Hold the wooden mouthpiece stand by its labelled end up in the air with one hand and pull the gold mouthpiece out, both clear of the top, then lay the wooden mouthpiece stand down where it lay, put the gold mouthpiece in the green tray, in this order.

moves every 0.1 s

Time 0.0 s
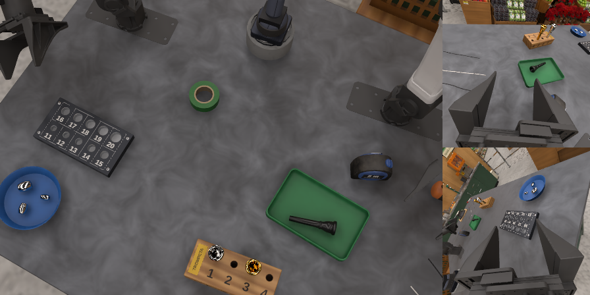C570 R411708358534541415416554493075 L582710291426548454444492582075

hold
R501498499500498502500 L499499500499502499500
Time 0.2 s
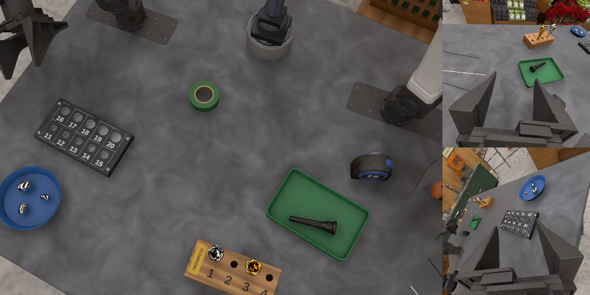C570 R411708358534541415416554492075 L582710291425548454444492582075

R504496497499496505500 L497498500497504496500
R507492493498491510500 L494496499493509492500
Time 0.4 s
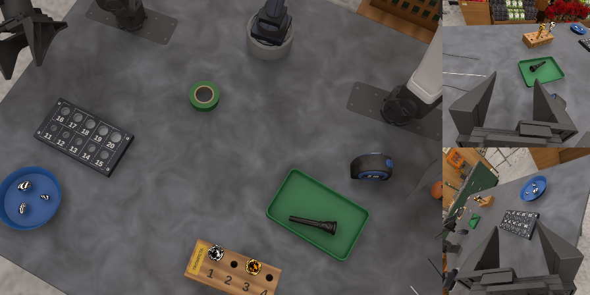C570 R412707358535542416414550489075 L581709291425549455447496585075

R511488489496486516500 L490493497488515488496
R514485484494481521500 L486490496483519484500
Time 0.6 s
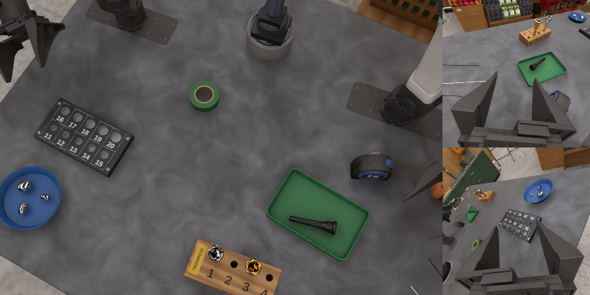C570 R414704355539544419411539478075 L579708290425552459457509590071

R517483481492477525500 L482490496480523481500
R519483479490474527500 L480489495478525480500
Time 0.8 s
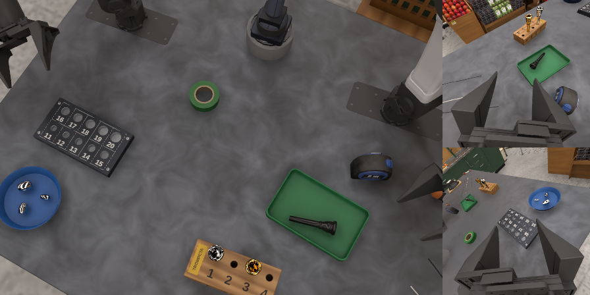C570 R418701351545547424411522461075 L575706290426557464475526593071

R520485478489474528500 L479487494477526480497
R522487476488474527500 L478486493476526481500
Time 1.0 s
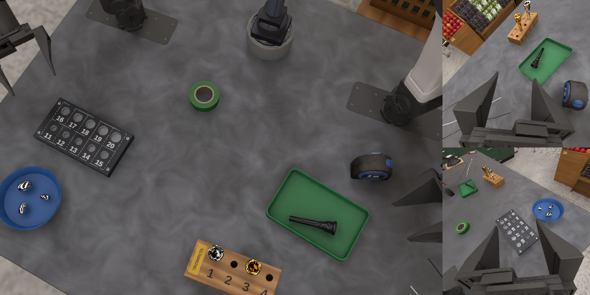C570 R422699347549550429417501444075 L571703289428561469497543590068

R522489475487474526500 L478487492475526482500
R522489473486473525500 L478488492475526483500
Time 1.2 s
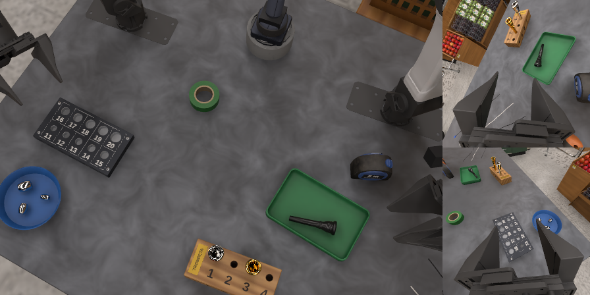C570 R427697342553553434431482430075 L566701288429565471519556581068

R523491472486473524500 L477488493475526484496
R525493471485472523500 L476488493474526485500
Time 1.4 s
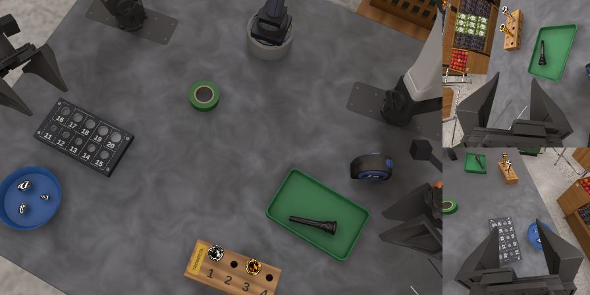C570 R431695336557555439449465421075 L562699286431568473539565565064

R526495471485472523500 L475489492474527485500
R525497471484473522500 L474489492474526485500
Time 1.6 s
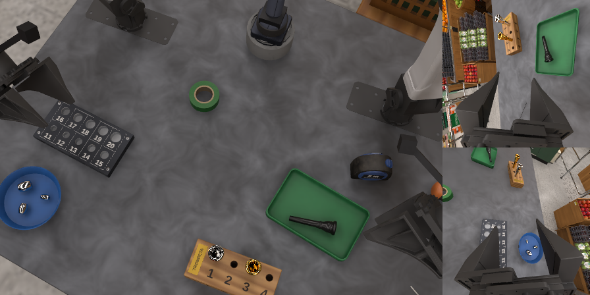C570 R436694331559558444472450418075 L557698285433570474556570544064

R524498471483473521500 L474490492474526486497
R524500470482472521500 L474492493474527487500
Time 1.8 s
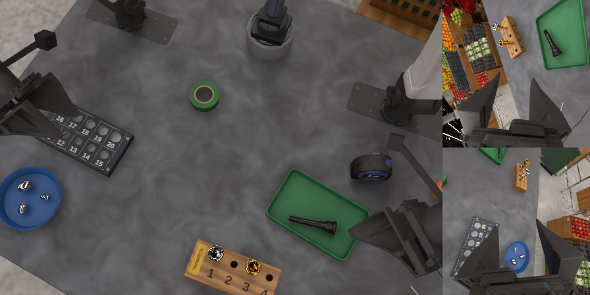C570 R441693325561560448496438422075 L552696284435571473569570520061

R524502470482472520500 L474492492473527487500
R525504470482472519500 L474493491473526488500
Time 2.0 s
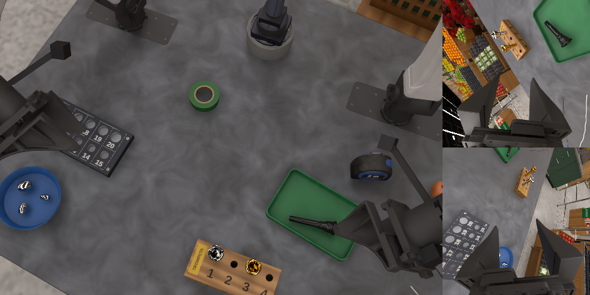C570 R446694319562562453519429432075 L547694283436572472576565494061

R526505470481472519500 L475494492473526488496
R526507470480471518500 L475496492473527488500
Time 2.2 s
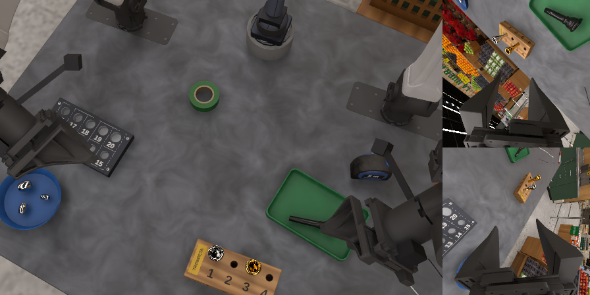C570 R451695314563564457540425447075 L542694281437572470577555469057

R526509472481471517500 L476497491472527489500
R526512473481471517500 L476498491471526490500
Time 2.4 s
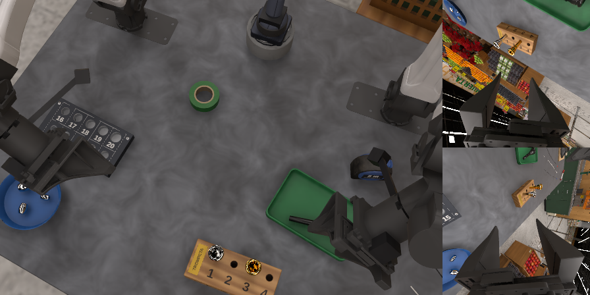C570 R456696308564566461558425467075 L537693280436571469573541445057

R525513475480471516500 L478500492471525491497
R524514475479470516500 L480501493473524491500
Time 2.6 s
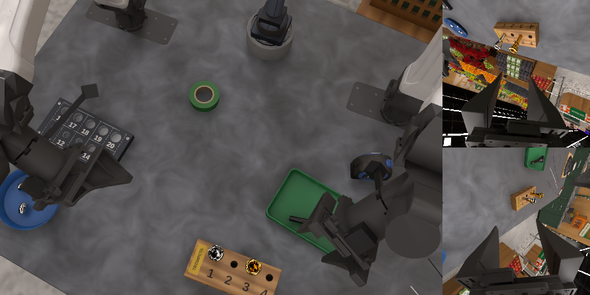C570 R461699304564568465570429491075 L533693278435568466563524426054

R523515475479471515500 L483502495475521492500
R523518475478471514500 L487501496480516495500
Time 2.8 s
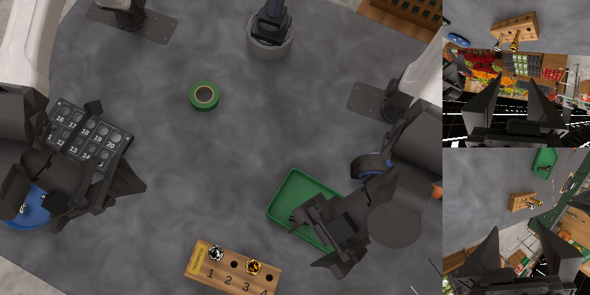C570 R465702299564570467576437516075 L530694277433566464553508416054

R523520474477470514500 L492501498487511497500
R523521475477471513500 L496501498493506498500
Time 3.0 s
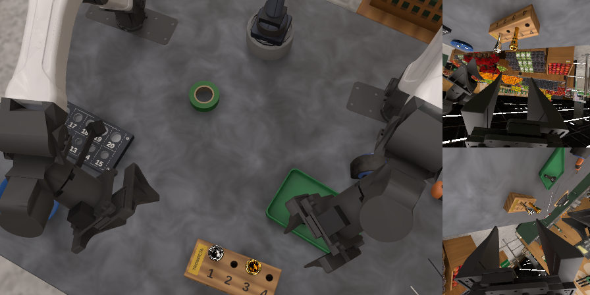C570 R470706294564571470576449541075 L528694277432564464548501412054

R523522477477471512500 L498500499496502499497
R523524480478471511500 L499500500499501500497
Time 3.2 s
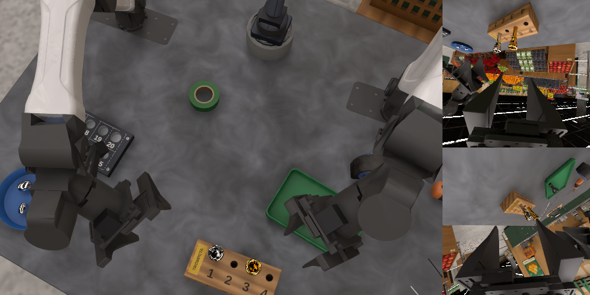C570 R474710290564571471569463562075 L528694276432564463547499412051

R522527481477470512500
R520528484479472510500
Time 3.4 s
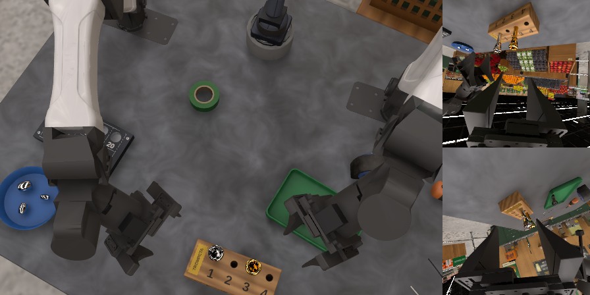C570 R479715286564572473556479580075 L528694276432564464547500412051

R517526486481475509500
R513522490486481506500
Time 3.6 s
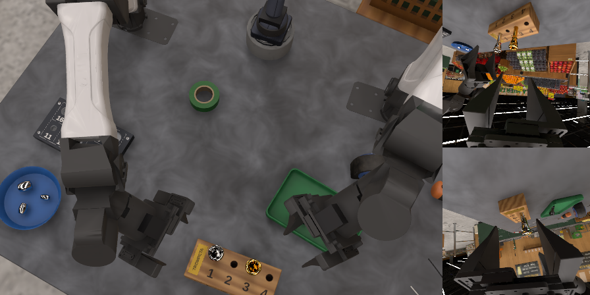C570 R482719283565572475543493590075 L528694276432564464547500412051

R508516493490487504500
R505510496495493503500
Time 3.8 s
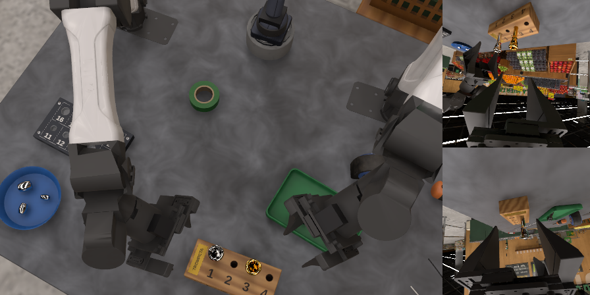C570 R483721282565572475536499593075 L528694276432564464547500412051

R502506499
hold
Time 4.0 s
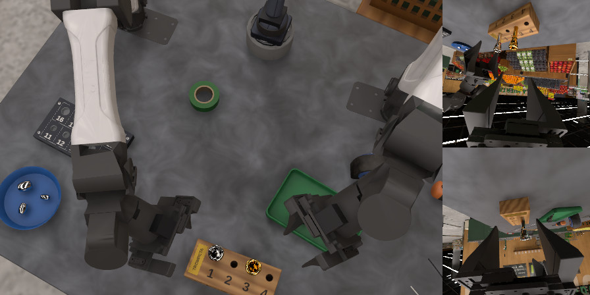C570 R483722282565572475535500594075 L528694276432564464547500412051

hold
R503506500
R505509500502500501500
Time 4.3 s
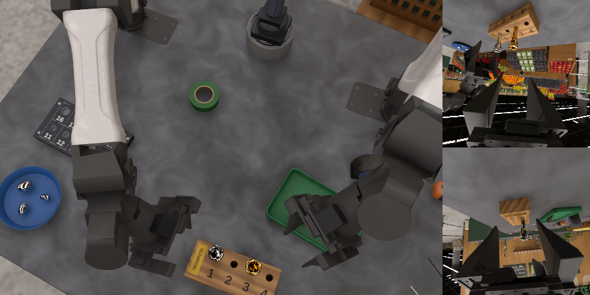C570 R484722282565572475535500594075 L528694276432564464547500412051

R507513498504500501500
R509516496504500501500
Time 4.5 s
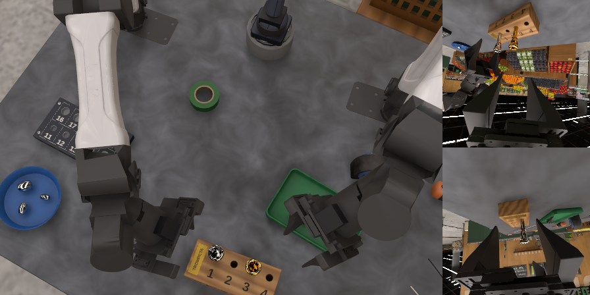C570 R485724282564573477535498594075 L528694276432564464547500412051

R508514494
R506509495500500501500
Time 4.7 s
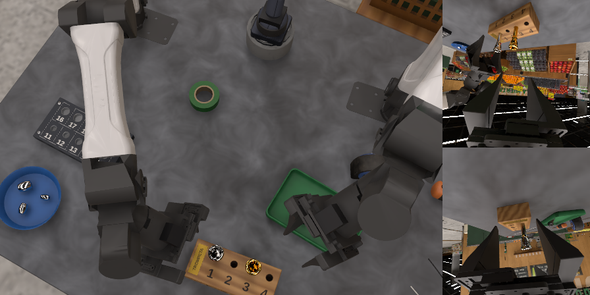C570 R487727281564574479535496594075 L528694276432564464547500412051

R504504495
hold
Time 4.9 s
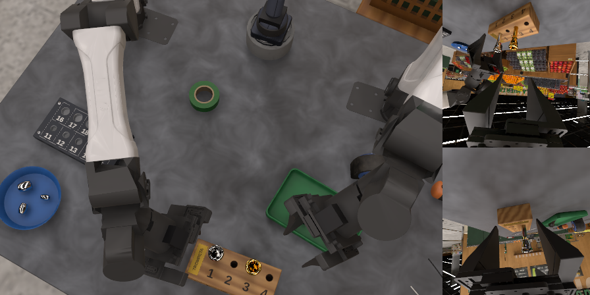C570 R487728280564574478535497594075 L528694276432564464547500412051

hold
hold
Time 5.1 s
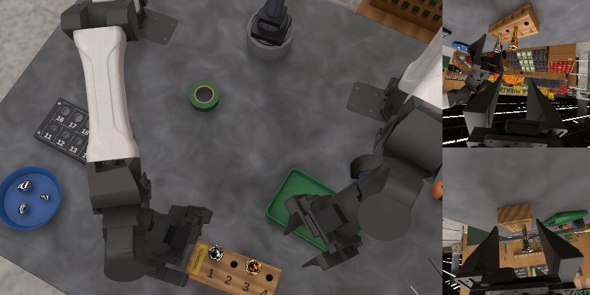C570 R488728280564574478535497594075 L528694276432564464547500412051

R504504499501500500500
R507506499502500499500
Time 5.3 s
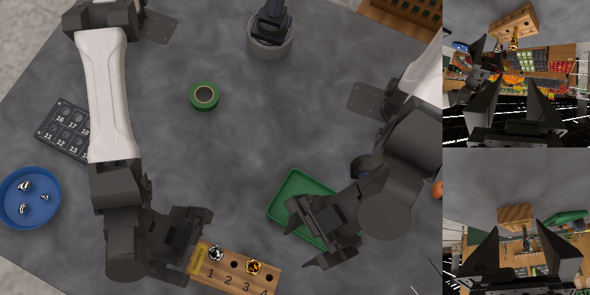C570 R488728280564574479535497594075 L528694276432564464547500412051

R510510496501500499500
R512513493499501500500
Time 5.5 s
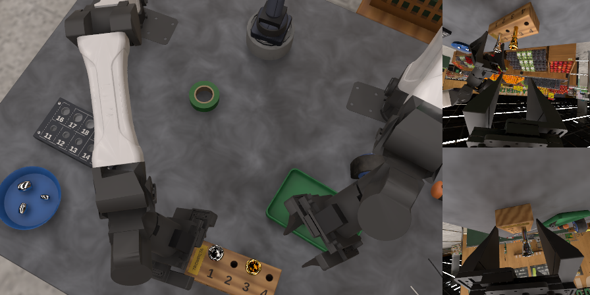C570 R490730279564574479535496594075 L528694276432564464547500412051

R513515492
R512516494
